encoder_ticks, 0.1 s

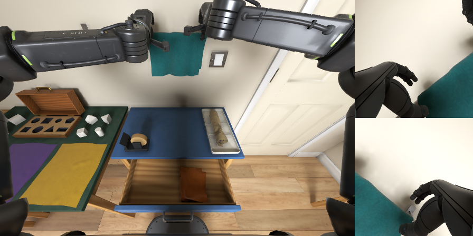R joints 121 31 -100 94 35 -62 82, 670 -91 1298, 74 0 -67, 67 0 74, 50, tips 12 8 104, 20 70 106, 5 70 105, -8 34 56, -18 33 50. L joints 120 34 -105 101 18 -64 95, 666 97 1290, 85 1 -53, -53 -1 -85, 50, tips 13 -9 104, 20 -71 106, 5 -71 105, -8 -33 55, -18 -33 50. Torso joints 713. Base. Head 0 46. Camera 135 0 1384, 69 0 -72, 0 -100 0
3421,2406,913,3120,2441,1339,2981,50,12,8,104,20,70,106,5,70,105,-8,34,56,-18,33,50,3412,2431,856,3197,2253,1314,3125,50,13,-9,104,20,-71,106,5,-71,105,-8,-33,55,-18,-33,50,713,0,0,2048,2048,2571

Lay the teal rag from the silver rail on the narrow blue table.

3404,2400,910,3101,2426,1354,2984,50,12,8,104,20,71,106,5,71,105,-8,33,55,-18,33,49,3395,2420,854,3170,2238,1329,3130,50,13,-8,104,20,-71,106,5,-71,105,-8,-34,55,-18,-33,50,713,0,0,2048,2048,2572
